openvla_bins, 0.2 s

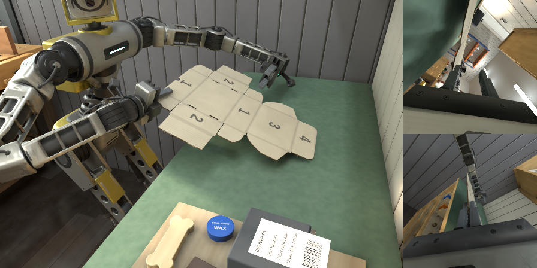R -98 -120 862, 54 -38 75, 32 -73 -61, 3. L 221 -190 1035, -46 46 -76, 32 -71 -62, 44. Base. Camera 492, -4 -85 -52

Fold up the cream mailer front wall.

118 130 105 129 128 129 1 122 149 117 127 127 129 102 128 128 128
